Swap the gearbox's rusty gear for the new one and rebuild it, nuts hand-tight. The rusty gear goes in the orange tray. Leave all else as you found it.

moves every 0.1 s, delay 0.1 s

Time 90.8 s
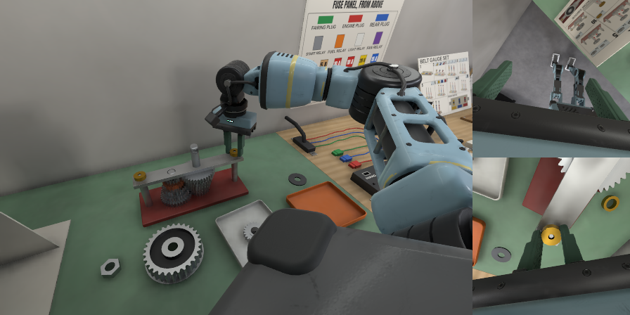C535 R499591382499600501402499520027e570535351 L399525221500600500559500581110e425482150 E446536

R500500501500446499500
R500500501500445499500
R499500501501445499500e499499500
R499500501501445499500
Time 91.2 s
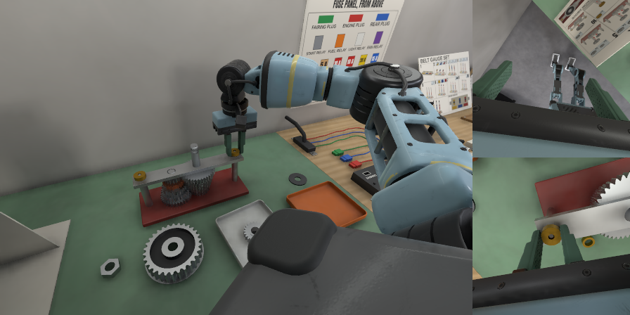C535 R499591382499600501419500442027e570536351 L399525221500600500559500581110e425482150 E446536

R499500501501445499500
R499500501501445499500
R499500501501445499500e500498499
R499500501500445499500
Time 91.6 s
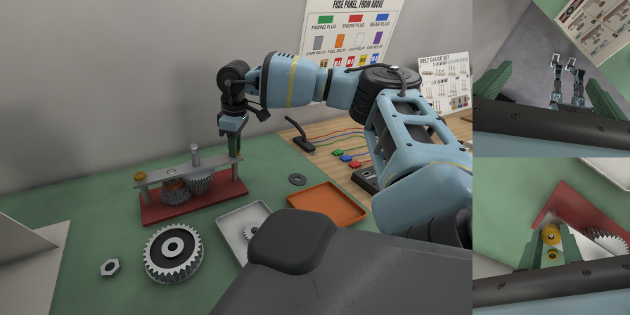C535 R499591382500600501488501401027e570536351 L399525221500600500559500581110e425482150 E446536

R498500500500445499500
R498500500500445500500
R499500500500445500500
R499500500500445500500e500498499
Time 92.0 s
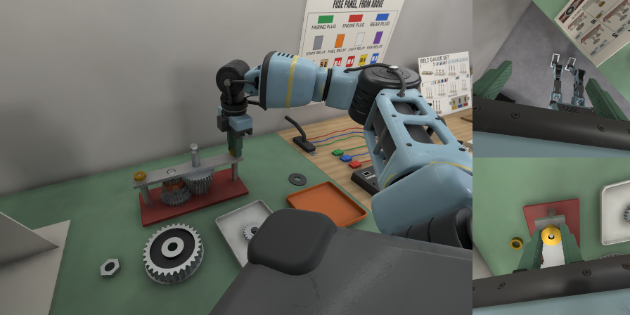C535 R499591382500600501566501425027e570537351 L399525221500600500559500581110e425482149 E446536

R499500500500445500500
R499500500500445499500
R499500499500445499500
R499500499500445499500
